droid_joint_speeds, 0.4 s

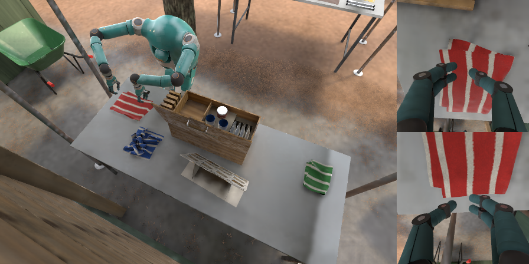R joints 99 68 -85 99 91 -75 49, 518 -234 97, 1 0 -100, 100 7 1, 22, tips 0 -20 145, 12 19 146, -12 19 147. L joints 99 38 -74 92 -96 85 80, 492 21 97, 0 -2 -100, 100 10 0, 21, tips 0 20 146, 12 -19 147, -12 -19 146. Torso joints 425. Base. Camera 1166 930 1382, -42 -26 -87, -48 88 -3

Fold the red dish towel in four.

[-0.15, 0.09, -0.04, 0.22, -0.15, 0.14, 0.08, 0.89, 0.000, 0.012, -0.003, 0.000, -0.007, -0.003, 0.000, -0.010, -0.003, -0.13, 0.05, -0.06, 0.32, -0.13, -0.06, 0.43, 0.93, 0.000, -0.012, -0.004, 0.000, 0.008, -0.001, 0.000, 0.008, -0.001, 0.000, 0.000, 0.000, 0.000]
